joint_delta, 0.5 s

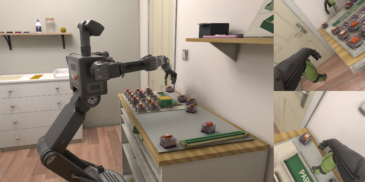R joints 95 6 -98 47 75 -58 40, 695 -27 970, -1 0 -100, 99 13 -1, 69, tips 15 5 124, 24 89 125, 6 89 126, -10 40 66, -22 39 60. L joints 105 89 -97 119 88 -61 11, 422 361 999, 0 0 -100, -94 34 0, 60, tips 15 -9 125, 24 -84 125, 7 -84 126, -10 -41 66, -21 -39 59. Torso joints 395. Base. Camera -420 -1349 1339, 50 83 -24, 85 -52 -1

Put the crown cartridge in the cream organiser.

R501502500503500500501499t500500500i500500500m500501500r500500500l500500500 L501501501502499499501499t500500500i500500500m500500500r500500499l500500499 B508522356
